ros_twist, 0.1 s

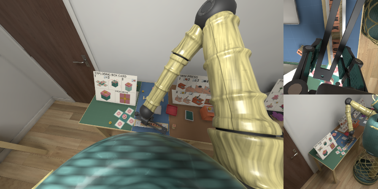R 437 -29 101, 18 -2 -98, -86 47 -17, 48. Base. Camera 126 1 819, 62 1 -78, 2 -100 0

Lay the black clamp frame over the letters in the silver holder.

twist: {linear: {x: -0.091, y: 0.020, z: -0.051}, angular: {x: -0.20, y: -0.06, z: 0.97}}
gripper: {position: 0.041}
cmd_vel: {linear: {x: 0.000, y: 0.000}, angular: {z: 0.00}}
